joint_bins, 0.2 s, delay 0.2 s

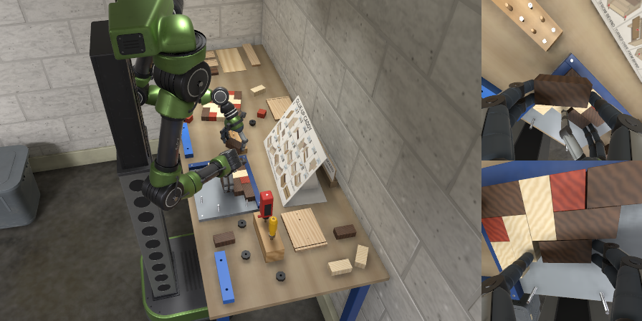R joints -38 -27 104 48 -54 106, 230 0 58, 0 16 -99, 0 -99 -16, 89, tips 0 -53 145, 12 53 147, -12 53 147. L joints -11 -32 122 29 -61 131, 298 129 137, 0 -1 -100, 61 -79 1, 75, tips 0 47 145, 12 -46 147, -12 -45 147. Torso joints 841. Base. Camera 9 -1201 1345, 17 70 -69, 97 -23 0

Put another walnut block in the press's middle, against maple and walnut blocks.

126 129 127 127 129 130 180 128 128 128 128 128 128 128 127 128 128 128 128 128 128 128 122 128 128 128 128 128 128 128 128 128 128 128 128 128
